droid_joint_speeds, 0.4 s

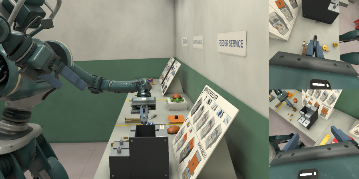R joints -12 67 54 127 -69 90 -21, 343 -336 1161, 51 54 -67, 78 -63 8, 110. L joints 34 50 -37 92 -78 72 -66, 471 191 902, 6 -76 -65, -100 -8 1, 7. Torso joints 416. Base. Camera 606 -964 1263, -15 97 -18, 99 14 -4

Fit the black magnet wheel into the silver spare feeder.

[0.00, 0.00, 0.00, 0.01, 0.00, 0.00, 0.01, 0.00, 0.41, -0.34, -0.19, 0.18, -0.27, 0.02, 0.65, 1.00, 0.000, 0.000, 0.000, 0.000]
